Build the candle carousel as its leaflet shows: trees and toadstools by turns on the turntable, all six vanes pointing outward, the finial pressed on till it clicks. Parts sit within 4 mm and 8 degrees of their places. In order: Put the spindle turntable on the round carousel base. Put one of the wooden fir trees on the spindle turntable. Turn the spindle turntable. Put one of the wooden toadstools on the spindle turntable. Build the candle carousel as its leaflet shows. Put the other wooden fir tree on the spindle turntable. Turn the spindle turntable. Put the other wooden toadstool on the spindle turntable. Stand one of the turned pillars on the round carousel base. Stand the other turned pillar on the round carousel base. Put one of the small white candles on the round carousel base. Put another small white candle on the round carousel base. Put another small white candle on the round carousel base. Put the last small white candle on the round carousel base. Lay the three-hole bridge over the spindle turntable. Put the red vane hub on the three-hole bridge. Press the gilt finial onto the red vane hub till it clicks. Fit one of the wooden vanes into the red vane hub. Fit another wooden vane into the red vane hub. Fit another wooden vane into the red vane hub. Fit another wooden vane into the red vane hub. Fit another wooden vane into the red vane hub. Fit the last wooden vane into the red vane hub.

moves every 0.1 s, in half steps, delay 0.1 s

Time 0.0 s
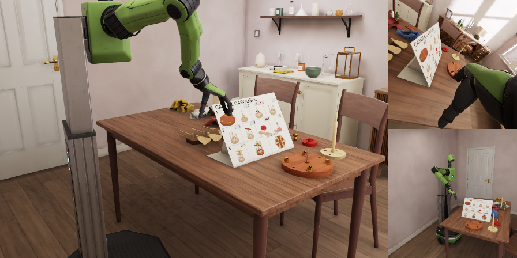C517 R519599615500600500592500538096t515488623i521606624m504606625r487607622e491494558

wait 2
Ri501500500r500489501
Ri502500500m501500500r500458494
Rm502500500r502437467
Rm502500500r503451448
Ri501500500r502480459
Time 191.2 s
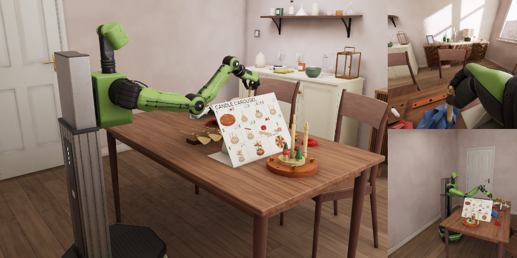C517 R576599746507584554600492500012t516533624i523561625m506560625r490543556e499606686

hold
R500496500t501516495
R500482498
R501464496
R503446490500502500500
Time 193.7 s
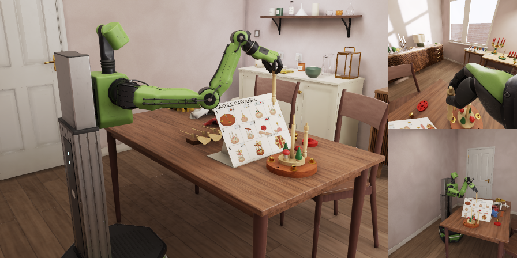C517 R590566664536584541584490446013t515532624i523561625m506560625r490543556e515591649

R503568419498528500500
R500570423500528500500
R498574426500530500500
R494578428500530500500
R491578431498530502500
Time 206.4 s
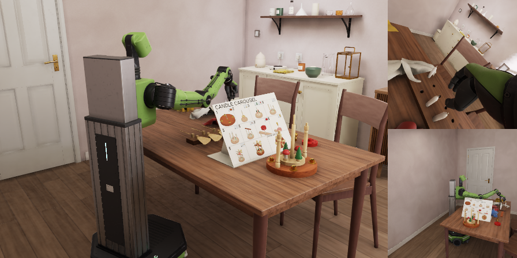C517 R558635837511599504543492590025t515527624i523567625m507567626r490540566e509616755

R483530508494490499500
R489524506496494499500
R494514503
R498504500
hold
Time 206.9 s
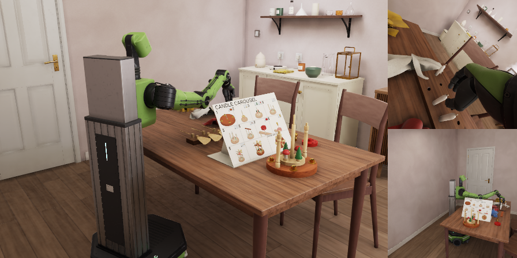C517 R556640838512599501539495592025t515527624i523567625m507567626r490540566e508617755

hold
hold
R498512500498500500500
R498526500
R498540498
R498542498500500500500
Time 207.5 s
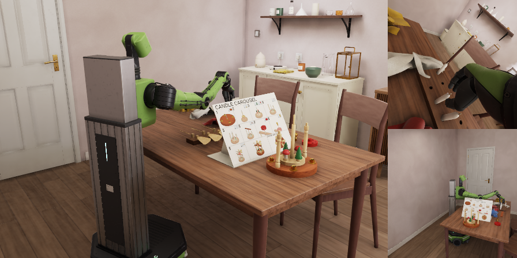C517 R555645838511599500538495592025t515527624i523567625m507567626r490540566e508620755

R500534500
R500524500
R500514500
R500504500
hold
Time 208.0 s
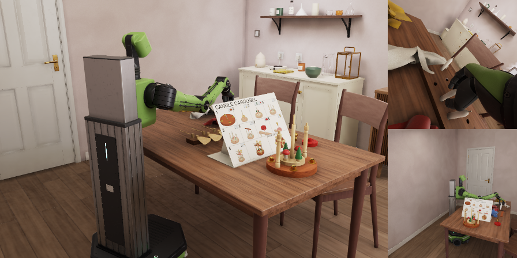C517 R555651838511599500538495592025t515527624i523567625m507567626r490540566e507623754

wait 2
Rt500503500i500497500m500495499
Rt500504500i500496500
Ri500496500m500495500
Rt500503500i500496500m500496500
Rt500503500i500496500m500496500
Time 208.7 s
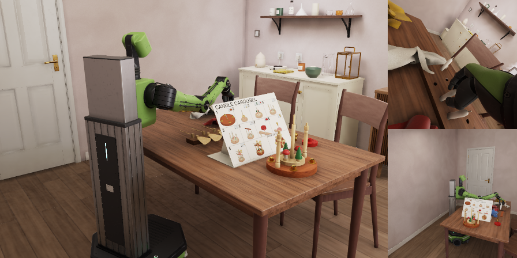C517 R555651838511599500538495592017t515530624i523563625m507562625r490540566e507623754

Rt500503500i500496500m500495500
Rt500503500i500496500m500495500
Rt500503500i500496500m500495500
Rt500499500i500495500m500495500
Rt500501500i500499500m500499500
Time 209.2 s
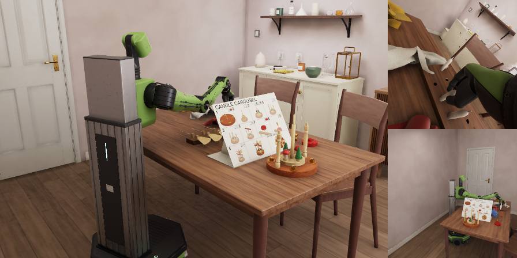C517 R555651838511599500538495592008t515532624i524557626m507555626r490540566e507623754

Rt500507498i500499499m499499498r500500499
Rt501512497i499498499m499498498r500500497
Rt501512496i499496498m500496497
Ri499494498m500494498r500500497
Rr500500497
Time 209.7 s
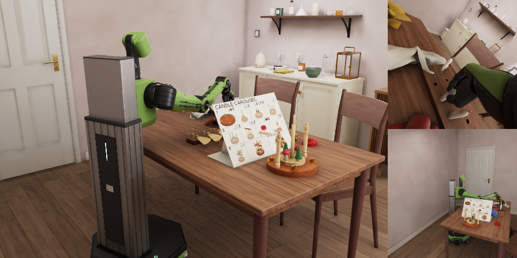C517 R555651838511599500538495592005t516535624i524557625m506555625r490540563e507623754

Rt500509498r500500497
Rr500500497
R500498500
R500490500t500510497r500501497
R500480500
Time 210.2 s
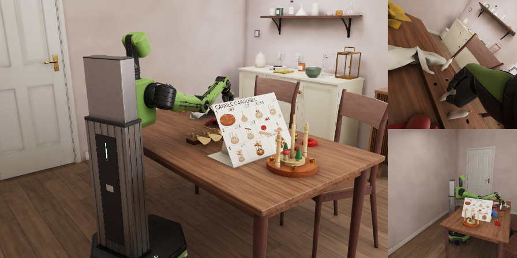C517 R555650838511599500538495592005t516535624i524556625m506554625r490540559e507623754

R500464500
R500452498r500501499
R503442490500502500500
R504432481
R507424475500504500500r500501499
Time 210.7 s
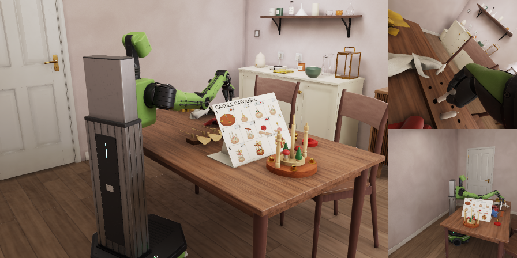C517 R556639836512599500539495592005t516535624i524556625m506554625r490542557e508619755

R508422473500504500500
R515428476498506500500
R521442479498506500500
R524456483500506500500
R520468485500506500500
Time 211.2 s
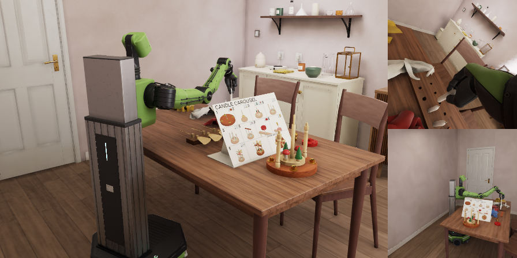C517 R560621830512599499543495590005t516535624i524556625m506554625r490543556e512610755

R513482492
hold
R500500500
hold
B499500499
R500500500 B492500492
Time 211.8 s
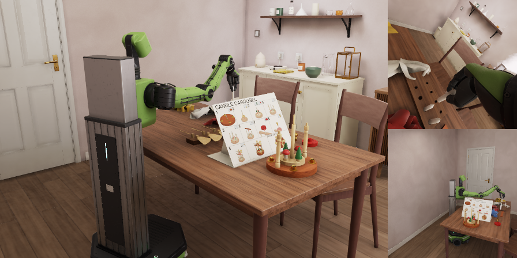C517 R562618829512599499545496589005t516535624i524556625m506554625r490543556e513607754

B480500479
R499496494 B465501465
B453502452
R497494492 B444503444
B440503440
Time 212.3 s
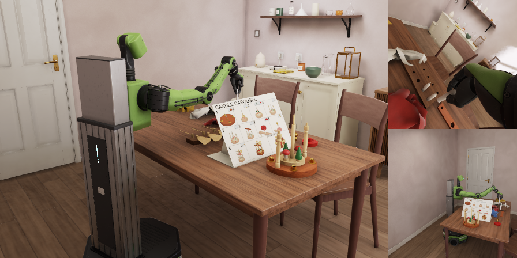C517 R567618804511599498554496584005t516535624i524556625m506554625r490543556e511607734

R500500500 B439503440
B443503442
B451502449
B461502461
R501502506 B475501475
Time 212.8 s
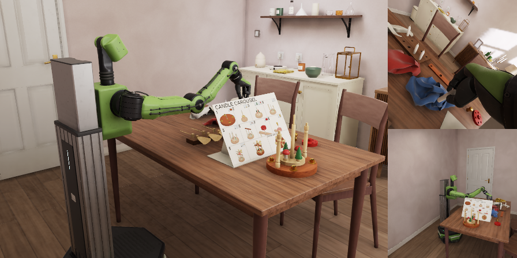C517 R567617746511599496570495571005t515535624i524556625m506554625r490543556e498607690

B489500490
R503504508
R503506506
hold
hold
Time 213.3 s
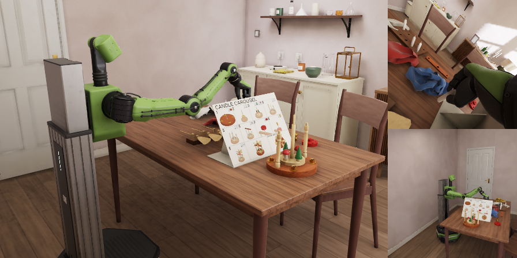C517 R565618736510599495573496568005t515535624i524556625m506554625r490543556e494607682

hold
hold
R502482498
R501462492500502500500
R502442482500504500500
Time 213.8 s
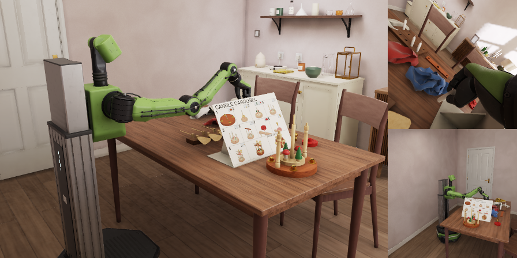C517 R566615735511599495573495568005t515535624i524556625m506554625r490543556e494604682

R504434473500506502500
R509422460500508502500
R509416448500508500500
R510416436500508500500
R511418428500510500500
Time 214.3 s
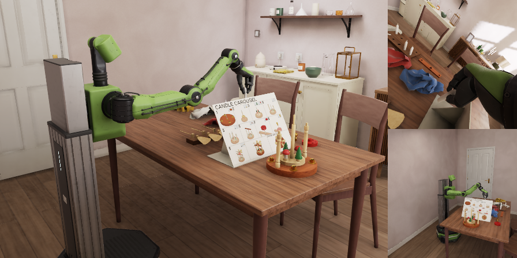C517 R567598727510599495577496564005t515535624i524556625m506554625r490543556e496593679

R511426420500510502500
R513436414500512502500
R516450405500512502500
R517464399500514500500
R522486396500518500500
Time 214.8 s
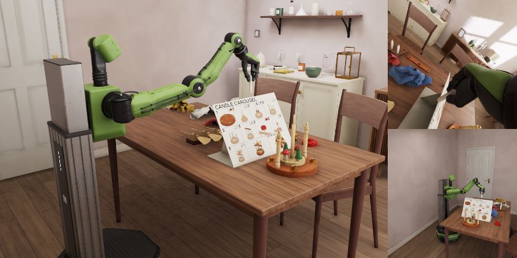C517 R571580705508600494583497555005t515535624i524556625m506554625r490543556e500581669

R529510397500520502500
R531532401500522502500
R532548407500524502500
R531562413500526502500
R530570419500528500500
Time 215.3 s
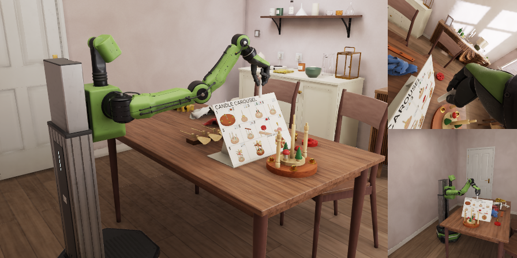C517 R578583679506600493592497538005t515535624i524556625m506554625r490543556e506587656

R524578424500530500500
R521582429500532500500
R517584431500532502500
R511586432500532502500
R505590435500534500500
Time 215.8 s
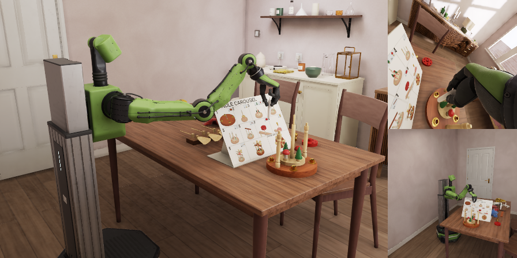C517 R586606657502600493600498508005t515535624i524556625m506554625r490543556e509609642

R502590437500534500500
R499588444500532502500
R495584450500528502500
R495576462500524500500
R495564474500518500500
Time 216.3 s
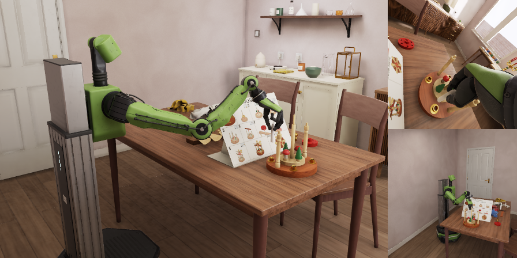C517 R586629642500600493598499480005t515535624i524556625m506554625r490543556e505625631

R494548485500512500500
R497534492500508500500
R498518498
hold
R500500500
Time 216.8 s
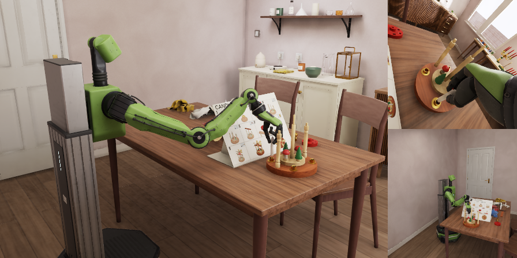C517 R585639639499600493596499471005t515535624i524556625m506554625r490543556e503630628

R500500500
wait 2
R498500500
R498504500
R498506500500502500500
R500506498
R499506496
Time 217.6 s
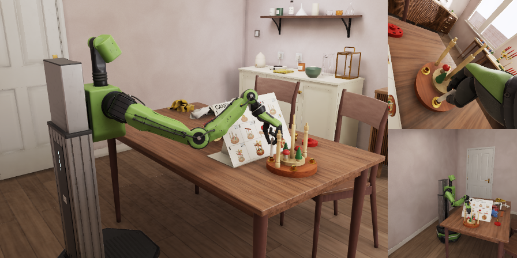C517 R585639639499600493596499471005t515535624i524556625m506554625r490543556e503630628

R500506498
R498506500
R498508500
R500508500500500500500
R500508500500502500500
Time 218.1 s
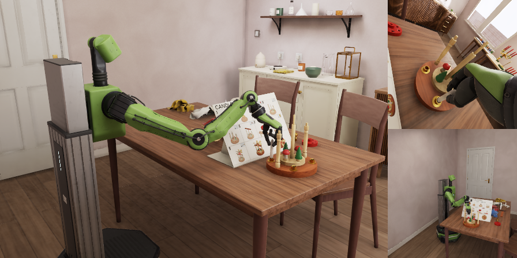C517 R585641639499600492595499470005t515535624i524556625m506554625r490543556e502631628

R500510500
R500510500
R500510502
R500510502
R498510500
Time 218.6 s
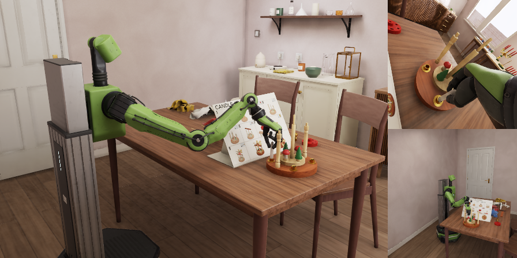C517 R585644639499600492595499469005t515535624i524556625m506554625r490543556e502632627

R498510500500502500500
R500508500
hold
R500500500500500500500
Rt501510497i498494498m500496498
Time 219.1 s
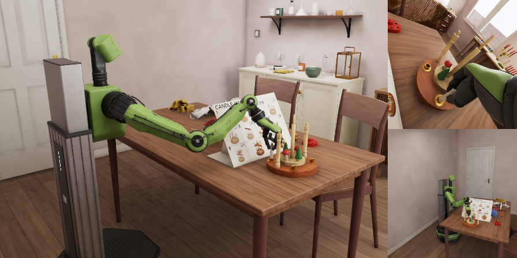C517 R585645639499600493595498469005t515535624i524556625m506554625r490543556e501633627

hold
hold
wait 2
Rt501509497i499494498m500497498
Rt500504499i500498499m500499499
Rt500499500i500501500m500501500
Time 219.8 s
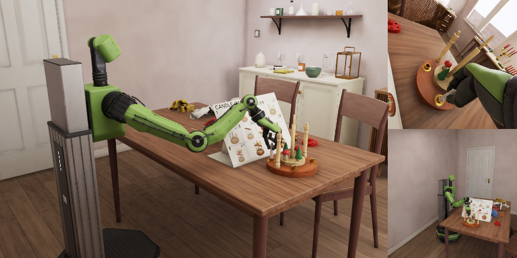C517 R585645639499600493595498469006t516535624i524557625m507555625r490543556e501633627

Rt500498500i500502500m500502500
Rt500497500i499503500m500503500
Rt500496500i500504500m500504500
R500500500t500492500i500508500m500511500r500498504
Rt500495500m500509500r500499505
Rr500499505
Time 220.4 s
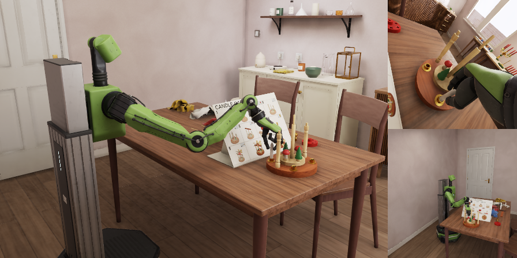C517 R585645639499600493595498469018t516529624i524563625m507561625r490542557e501633627

Rr500499505
Rr500499505
hold
hold
R500488500
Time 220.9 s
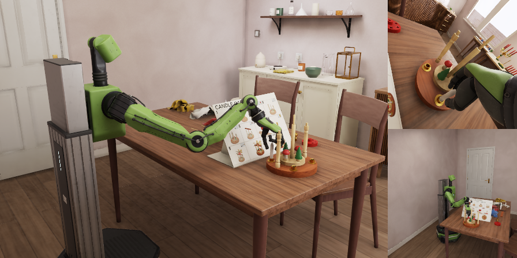C517 R585645639499600493595498469026t516526624i524567625m507567625r490541565e501633627

R500476500500498502500
R500460500500496500500
R500446502500494500500
R498430502500492500500
R499416504502490502500
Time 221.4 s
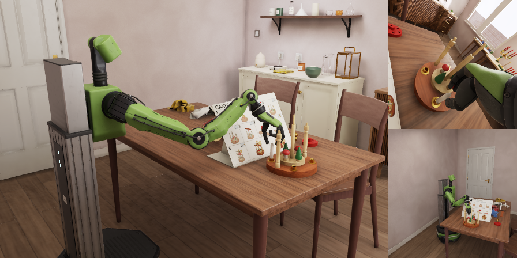C517 R585636639499600493596499472026t516526624i524567625m507567625r490541565e504627629

R496408515504486503500
R496404529507484505500
R494410549511482509500
R497420565513482510500
R496434579515482508500
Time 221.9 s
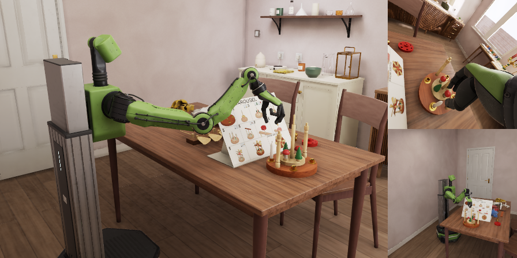C517 R584612647494600499599505486026t516526624i524567625m507567625r490541565e509608638

R496446587515484506500
R494454594513486506500
R493460596513488504500
R491464600512490502500
R491470602512490500500
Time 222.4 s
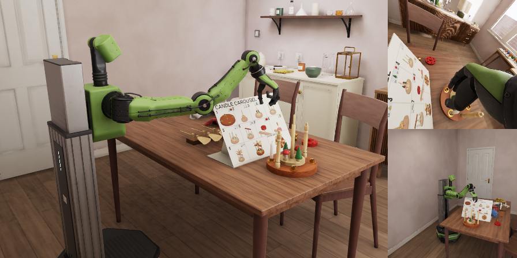C517 R582600669488599509599512499026t516526624i524567625m507567625r490541565e508595649

R491474602512492498500
R491480602512494498500
R492484604512496496500
R492490606513498492500
R494500606515500490500
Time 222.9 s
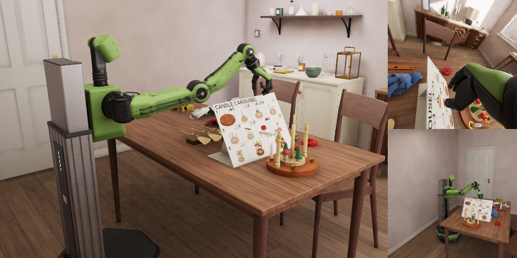C517 R578594699488597520599511508026t516526624i524567625m507567625r490541565e503585664

R496510605515500490500
R498520603517502488500
R497530599520504487500
R498544593520504487500
R499556585520504487500
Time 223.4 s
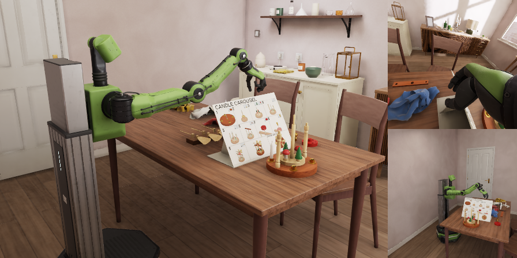C517 R577599726498594535600499507026t516526624i524567625m507567625r490541565e499593675

R496572575521504489500
R492584564521504491500
R488590548518504496500
R486592534514504498500
R487584520510502501500
